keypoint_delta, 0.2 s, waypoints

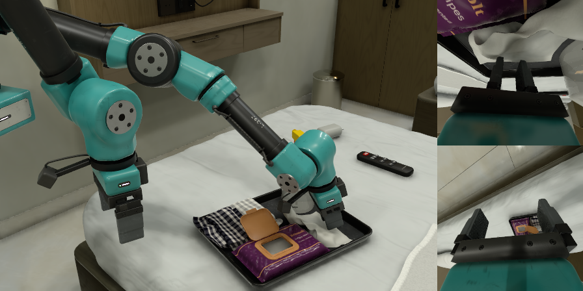R -169 435 633, 0 100 0, -47 0 88, 94. L 254 634 901, 31 95 5, -14 0 99, 26. Camera 1170, -1 44 90, 100 2 0

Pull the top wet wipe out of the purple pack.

L500506500
